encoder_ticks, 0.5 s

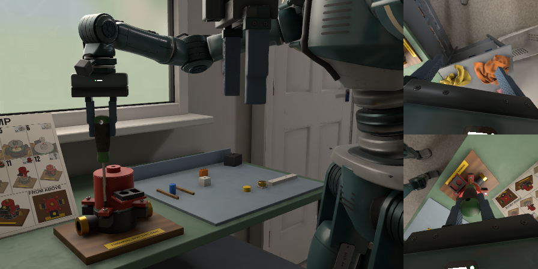R joints 71 20 -66 71 67 -100 136, 555 -117 256, 0 0 -100, 100 -1 0, 31. L joints 102 72 -90 127 100 -97 56, 345 282 365, 0 0 -100, 0 100 0, 110. Torso joints 494. Base. Camera 451 739 393, -12 -98 -17, -99 13 0
2858,2274,1294,2861,2814,913,3601,31,3212,2867,1023,3496,3187,946,2684,110,494,0,0,2048

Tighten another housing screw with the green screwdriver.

2898,2281,1230,2848,2868,951,2821,22,3212,2867,1023,3497,3187,945,2685,110,494,0,0,2048
